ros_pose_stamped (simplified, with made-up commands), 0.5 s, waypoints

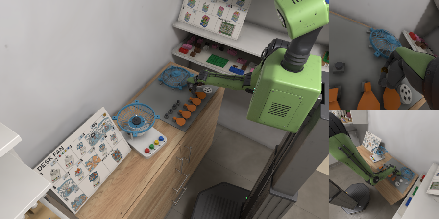R 469 -453 840, -1 0 -100, 69 -72 -1, 7, tips 18 30 106, 18 62 108, 7 44 68, -10 40 61. Base. Camera 180 764 2041, 24 -62 -74, -93 -37 1
pose: {position: {x: 0.4687, y: -0.4534, z: 0.8401}, orientation: {x: -0.927, y: -0.374, z: 0.003, w: 0.003}}
gripper: {position: 0.0073}
thumb: {thumb_x: 0.0182, thumb_y: 0.0305, thumb_z: 0.1061}
index: {index_x: 0.0178, index_y: 0.0620, index_z: 0.1081}
middle: {middle_x: 0.0065, middle_y: 0.0436, middle_z: 0.0677}
ring: {ring_x: -0.0099, ring_y: 0.0401, ring_z: 0.0605}
base: {forward: 0.0000, left: 0.0000, turn_left: 0.000}

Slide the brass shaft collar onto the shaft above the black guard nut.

pose: {position: {x: 0.5154, y: -0.3531, z: 0.8835}, orientation: {x: -0.888, y: -0.458, z: 0.018, w: 0.029}}
gripper: {position: 0.0057}
thumb: {thumb_x: 0.0176, thumb_y: 0.0304, thumb_z: 0.1060}
index: {index_x: 0.0182, index_y: 0.0588, index_z: 0.1063}
middle: {middle_x: 0.0065, middle_y: 0.0436, middle_z: 0.0679}
ring: {ring_x: -0.0099, ring_y: 0.0411, ring_z: 0.0591}
